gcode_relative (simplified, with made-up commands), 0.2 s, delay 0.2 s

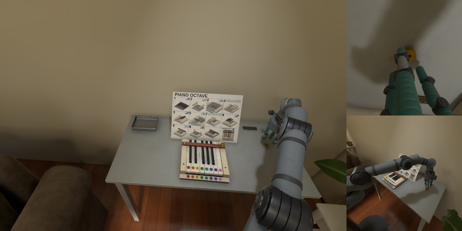R 687 -356 46, 13 -10 -99, -77 62 -16, 43. Base. Camera 23 176 800, 74 6 -67, 8 -100 0

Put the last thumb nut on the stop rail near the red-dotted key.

G91 G1 X-0.5 Y0.5 Z-4.9
